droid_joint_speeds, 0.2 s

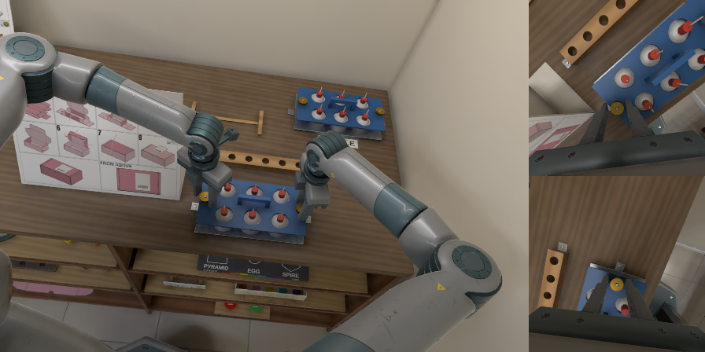R joints 82 44 -96 98 -97 79 121, 620 -263 64, 0 1 -100, -92 -40 0, 39. L joints 89 13 -106 98 87 -74 -112, 556 -15 65, 0 0 -100, -31 -95 0, 40. Torso joints 781. Base. Camera 102 -221 950, 54 8 -84, 31 -94 12

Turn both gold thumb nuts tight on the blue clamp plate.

[0.04, -0.03, -0.07, -0.04, 0.05, -0.02, -2.10, 0.69, -0.07, 0.03, 0.07, 0.00, -0.05, -0.05, 2.07, 0.69, 0.005, 0.000, 0.000, 0.00]
